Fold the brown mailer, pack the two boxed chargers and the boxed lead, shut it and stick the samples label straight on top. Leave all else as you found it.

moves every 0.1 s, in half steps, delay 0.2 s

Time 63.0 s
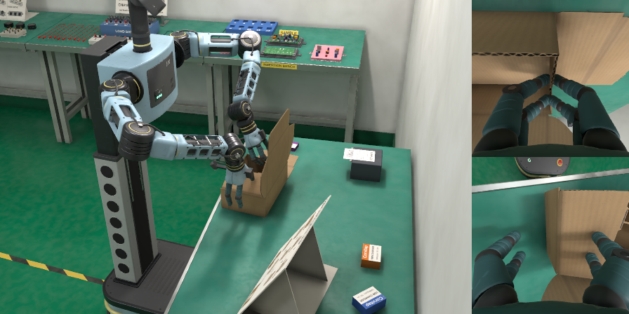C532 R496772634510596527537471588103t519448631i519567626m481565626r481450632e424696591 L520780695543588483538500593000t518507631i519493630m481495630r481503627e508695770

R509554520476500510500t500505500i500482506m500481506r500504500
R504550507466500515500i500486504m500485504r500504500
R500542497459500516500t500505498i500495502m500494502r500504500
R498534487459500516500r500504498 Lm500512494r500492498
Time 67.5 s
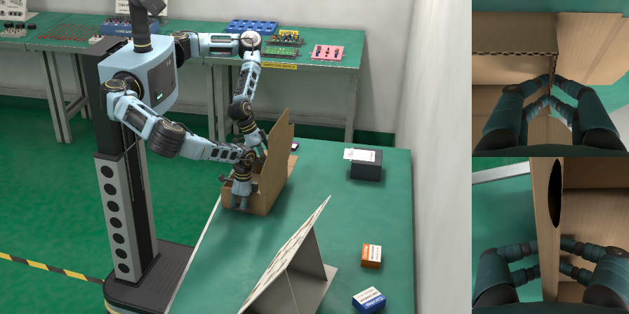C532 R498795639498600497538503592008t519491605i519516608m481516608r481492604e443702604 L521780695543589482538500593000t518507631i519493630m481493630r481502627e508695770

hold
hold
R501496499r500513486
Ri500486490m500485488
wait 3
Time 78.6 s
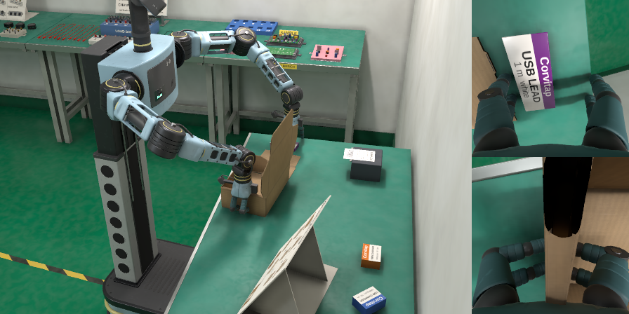C532 R498797639500600498538502593005t519492606i519514606m481513605r481492605e443703604 L550794751502600504555496584111t519566631i519434631m481436632r481566631e502699793

L500500492481510471500m500494498
L496498496471504458500m500492497
L490496499463496449500m500491497
L479498499468478452500i500501500m500490496
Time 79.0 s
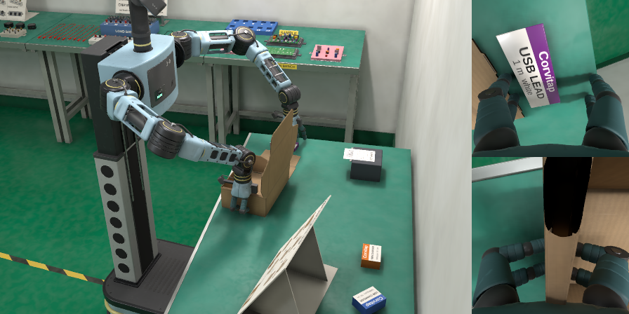C532 R498797639500600498538502593005t519492606i519514606m481513605r481492605e442703604 L551793749510599498562495578111t519566631i519434631m481439633r481566631e500698797

L467498499476460462500m500490496
L459500499490436482500m500490496
L459500502501422501500i500502501m500489496e501504499
L475496500516438535500m500488495e532494461
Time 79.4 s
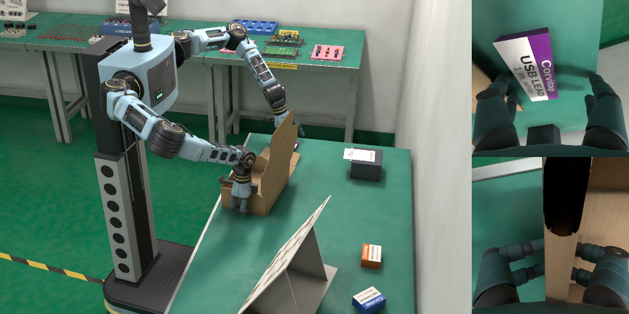C532 R497797639499600498538502593005t519492606i519514606m481513605r481492605e442703604 L549792750535592483554495584111t519566631i519433631m481438633r481566631e492698809

L494490492523470562500i500498499m500489495
L511486474519510569500i500497499
L518480462506536559500i500496499
L511480457492538540500i500495498m500493496
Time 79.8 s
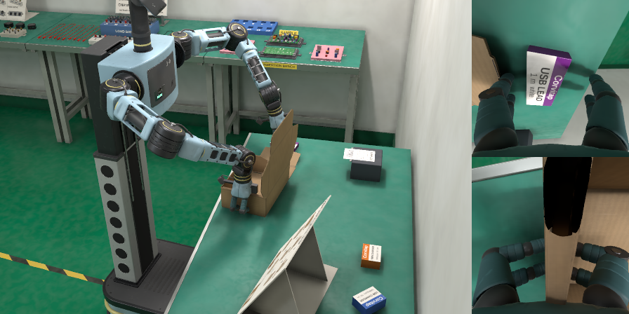C532 R497797639499600499538502593005t519492606i519514606m481513605r481492605e442703604 L544792752532595497524495597111t519566631i519437632m481433631r481566631e494698806

L500478458485524524500i500492497
L490476456480512514500i500489496m500485493
L484472454482504510500i500485495m500481492
L481468451485502507500m500481492
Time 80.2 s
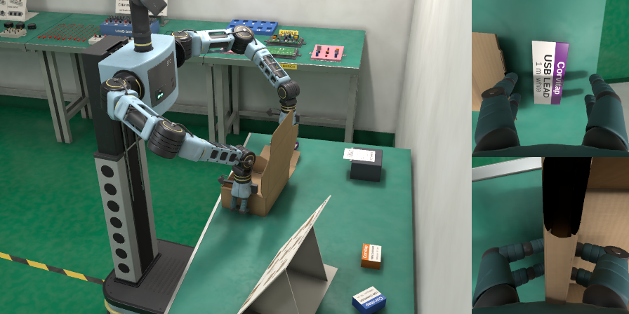C532 R498797639500600499538501593005t519492606i519514606m481513605r481492606e442703604 L546788748500600497539503592106t519566631i519443634m481443634r481566631e499698798

L481464451487500507500i500498499
L477460444490500504500i500503501
L474456435493500504500t500498500i500506501m500504502r500499500
L468452424t500493502i500513504m500518507r500489503
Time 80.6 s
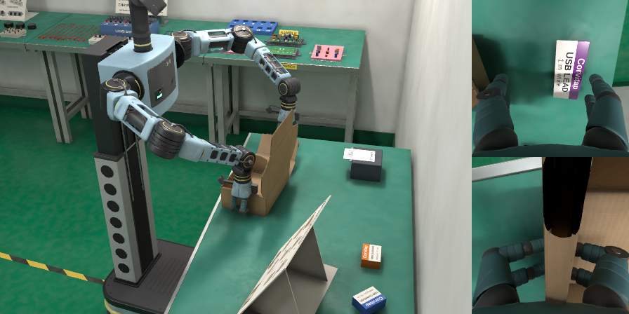C532 R498797639500600499538501592005t519492606i519514606m481513605r481492606e442703604 L543783741495599487540514590111t519566631i519430630m481425627r481566631e499698799

L467450417t500485504i500525506m500532510r500476505e517478472
L474464438t500477504i500537505m500542507r500462504
L485480463t500483502i500527502m500530503r500473502
Lt500512496i500483495m500483495r500518496
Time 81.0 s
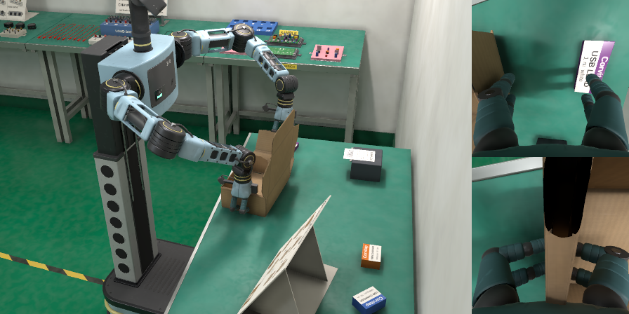C532 R498797639500600499538501593005t519492606i519514606m481513605r481492606e442703604 L538776730493599484540517590100t519559633i519442633m481439632r481557633e501696797

Lm500468492
Lm500463490
Lm500476491
Lm500485493
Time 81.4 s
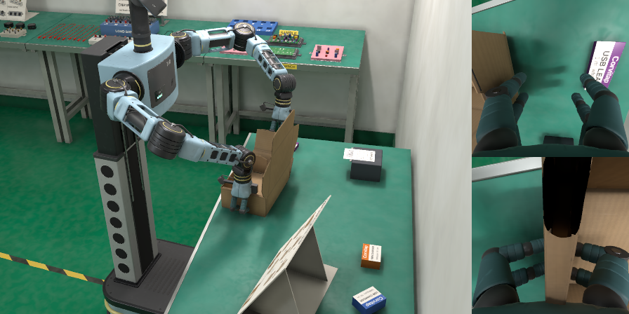C532 R498797639500600499538501593005t519492606i519514606m481513605r481492606e442703604 L536773725493599484540517590093t519558633i519448634m481447634r481552635e502694795

hold
L496494482t500497501i500504501m500507503r500498501
L481482451496500501500t500489503i500516504m500524509r500485504
L468472424494500503500t500480503i500530504m500538509r500471504
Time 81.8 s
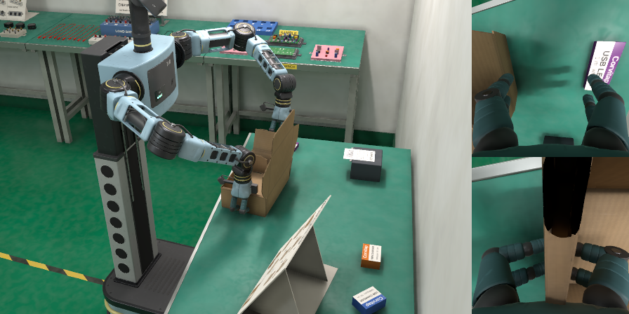C532 R498797639500600499538501593005t519492606i519514606m481513605r481492606e442703604 L536773725493599484540517590110t519563631i519437631m481426626r481563632e502694795

L462474410493500504500t500470502i500546499m500551502r500453500
L461484408492500506500t500475500i500539496m500541497r500461497
L464498414489500506500t500477496i500533490m500535490r500466490
L467512423487500504500t500516496i500472497m500473496r500527496e512508462
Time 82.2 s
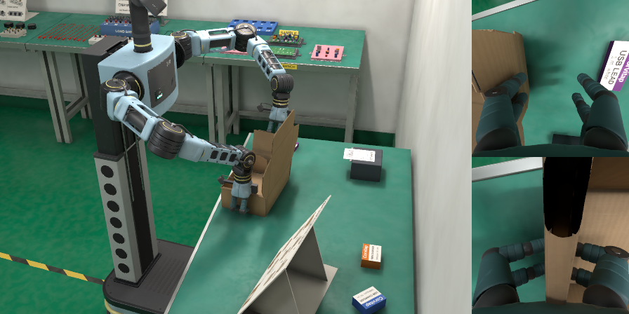C532 R498797639500600499538501593005t519492606i519514606m481513605r481492606e442704604 L532769716492598482540520590064t519544634i519463635m481461636r481538636e504694791

L470524428486500506500t500525498i500461500m500454497r500538499
L474536435486500506500t500522499i500464501m500450496r500535500
L474548441489500506500i500480498m500462492
L480556449496500501500t500498500i500492499m500478493r500502499
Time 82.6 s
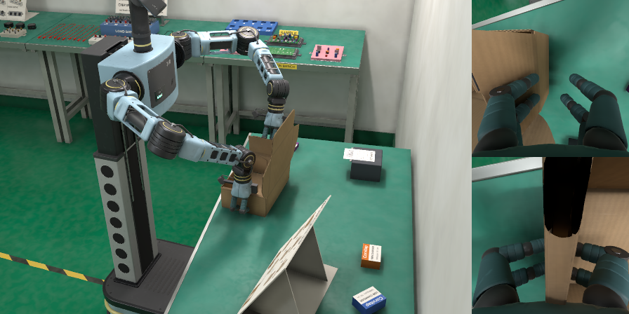C532 R498797639500600498538502593005t519492606i519514606m481513605r481492606e442703604 L526770703489596476539526588058t519543632i519468632m481468632r481534633e506695784

L485556463507500496500i500495499m500504501
L493554479521500490500t500495500i500503500m500514504r500496500
L497550492534500485500i500505500m500516505
L503542500539500483500t500496499i500506501m500512503r500496499
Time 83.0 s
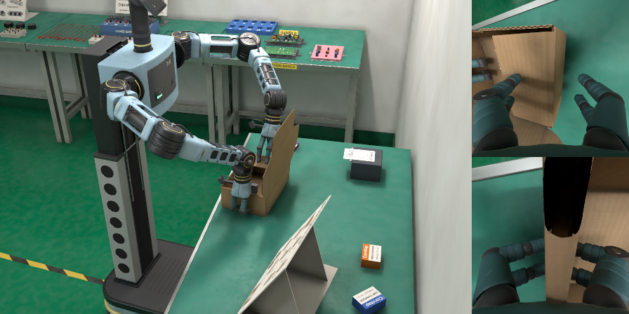C532 R498797639500600499538501593005t519492606i519514606m481513605r481492606e442703604 L522778695488595473539530587083t519549631i519449631m481435626r481548631e507700778

L507534510538500481500t500497497i500501500m500509501r500496497
L509530511532500484500t500495493m500511493r500495494e502492443
L506532506524500487500t500496500i500507501m500505501r500495501
L503530500515500493500t500495503i500512501m500508502r500493503
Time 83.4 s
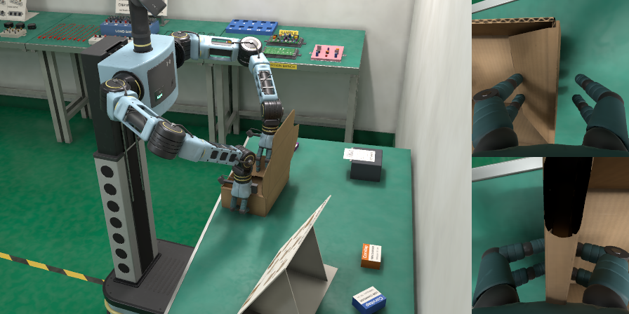C532 R498797639500600499538502593005t519492606i519514606m481513605r481492606e442703604 L522785695495599491540510591075t519544630i519452631m481451631r481544630e508700767

L500526497t500496502i500514500m500508503r500493500
L501524499t500495496r500493497
L501522499
L501518499i500504500
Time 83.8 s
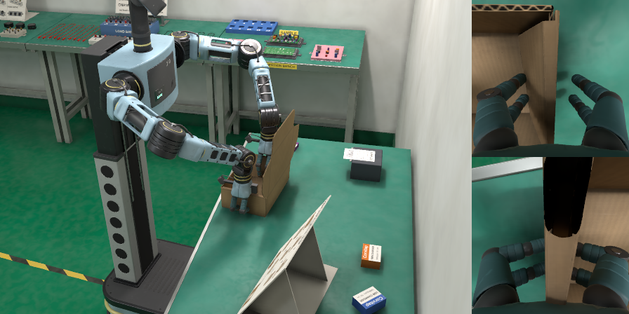C532 R498797639500600498538502593005t519492606i519514606m481513605r481492606e443703604 L523789696500600501541498591063t519538630i519459631m481458631r481537630e508700761

L501514499t500500498i500503499m500502500r500499498
L501512499t500500498i500503499
L501512499i500504498m500502500r500499498
L501512499t500498498i500505498m500504500r500498498
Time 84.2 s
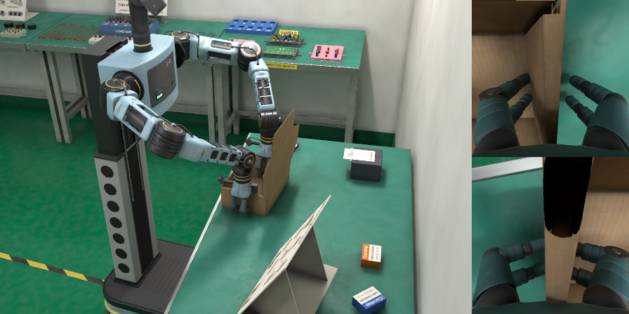C532 R498797639500600499538502593005t519492606i519514606m481513605r481492606e443703604 L523792696501600502541498591055t519535625i519463631m481462631r481533627e508702760

L501510499i500506498m500505500r500497498
L501512501t500498498i500505498r500498498
Lr500498498
L503510503i500504498r500499498
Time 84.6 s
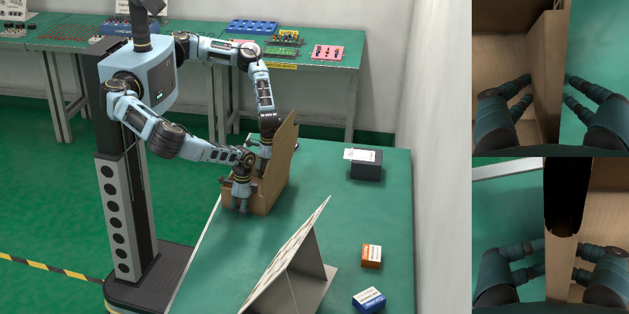C532 R498797639500600498538502593005t519492606i519514606m481513605r481492606e443703604 L523793695501600501541498591051t519533623i519466629m481464631r481530625e507702760

Lt500500498i500504498m500504500
Li500504498r500500499
Lt500499499i500504498r500500499
Lt500499499i500504498r500500499
Lt500499499i500504498m500505500r500500498
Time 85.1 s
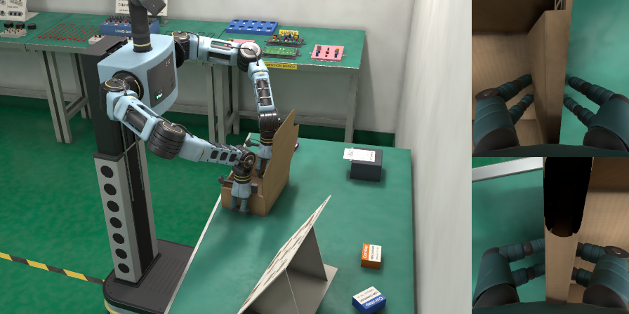C532 R497797639500600498538502593005t519492606i519514606m481513605r481492606e443703604 L522793695501600500541499591048t519532620i519467626m481465630r481528622e507703760

Li500504498
Lt500500499i500504498r500500498
Li500504497m500505499r500500498
Lt500499499
Li500503497m500505498
Lt500499499r500499499
Lt500499499i500503498m500506498r500499499
Lt500499498i500504497m500505498r500499498
Lm500505498
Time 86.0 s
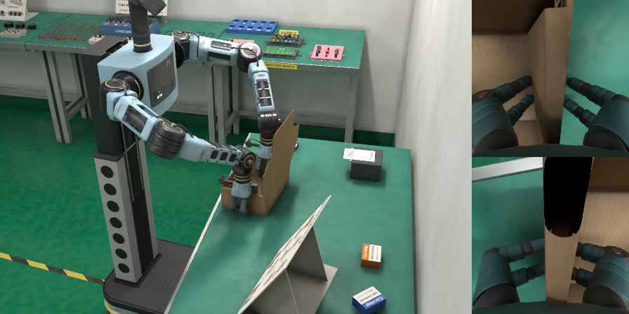C532 R498797639500600498538502593005t519492606i519514606m481513606r481492606e443703604 L522794695501600501541499591045t519530618i519468623m481465628r481528618e507703760

Lt500499498i500504497m500504497r500499498
Lt500498499i500504497m500505497r500499498
Lt500498499i500504497r500498498
Lt500498499i500505497m500505497
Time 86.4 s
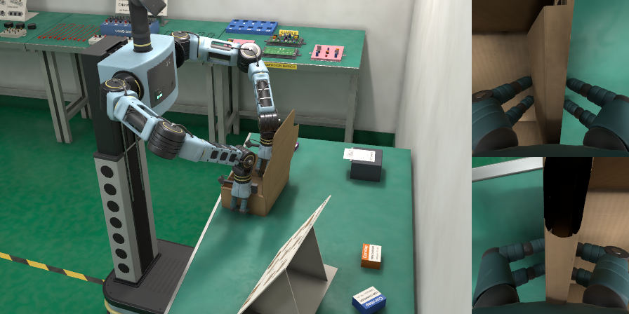C532 R498797639500600499538502593005t519492606i519514606m481513605r481492606e443703604 L523794695501600501541498591044t519529616i519469621m481467626r481527616e507703760

Lt500498498i500506496m500506496r500497498
Lt500497498i500507497m500507496r500497498
Lt500497497i500507496m500507496r500496497
Lt500496497i500508496m500507495r500495497
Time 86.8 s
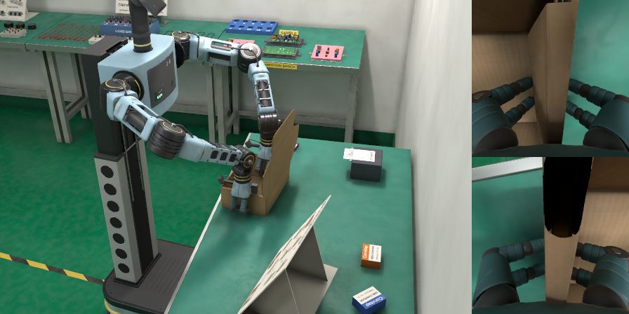C532 R498797639500600499538501593005t519492606i519514606m481513606r481492606e443703604 L523794695501600502541498591040t519527614i519470619m481468624r481525615e507703760

Lt500496497i500509495m500508495r500495497
Lt500495496i500513490m500512490r500493494
Lt500493493i500515486m500516484r500492491
Lt500494495i500514487m500515485
